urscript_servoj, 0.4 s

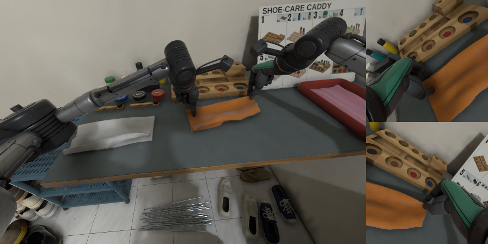R joints 93 39 -67 92 63 -72 39, 642 -95 48, 1 11 -99, 97 24 4, 0, tips 12 41 125, 16 54 126, 7 45 62, -10 43 56, -22 41 51. L joints 88 38 -66 109 49 -95 78, 569 94 15, -2 -12 -99, -96 -27 5, 20, tips 15 -23 125, 15 -70 125, 7 -44 74, -10 -40 66, -22 -39 59. Torso joints 160. Base. Head 14 30. Camera 190 22 315, 70 21 -68, 24 -97 -6
servoj([1.6285, 0.6753, -1.1700, 1.6079, 1.1058, -1.2523, 0.6759]) # right
rq_move(255) # right
set_thumb([0.012, 0.041, 0.125]) # right
set_index([0.016, 0.054, 0.126]) # right
set_middle([0.007, 0.045, 0.062]) # right
set_ring([-0.010, 0.043, 0.056]) # right
set_little([-0.022, 0.041, 0.051]) # right
servoj([1.5324, 0.6680, -1.1600, 1.8949, 0.8578, -1.6550, 1.3666]) # left
rq_move(203) # left
set_thumb([0.015, -0.023, 0.125]) # left
set_index([0.015, -0.070, 0.125]) # left
set_middle([0.007, -0.044, 0.074]) # left
set_ring([-0.010, -0.040, 0.066]) # left
set_little([-0.022, -0.039, 0.059]) # left
set_torso([0.160])
set_base([0.000, 0.000, 0.0000])
set_head([0.2456, 0.5237])

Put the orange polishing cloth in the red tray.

servoj([1.6296, 0.6743, -1.1697, 1.6058, 1.1065, -1.2526, 0.6747]) # right
set_thumb([0.017, 0.061, 0.117]) # right
set_index([0.020, 0.032, 0.117]) # right
set_middle([0.007, 0.044, 0.063]) # right
set_little([-0.021, 0.041, 0.052]) # right
servoj([1.5292, 0.6663, -1.1631, 1.8903, 0.8617, -1.6551, 1.3645]) # left
rq_move(235) # left
set_thumb([0.015, -0.031, 0.125]) # left
set_index([0.015, -0.063, 0.126]) # left
set_ring([-0.010, -0.040, 0.065]) # left
set_little([-0.021, -0.039, 0.059]) # left
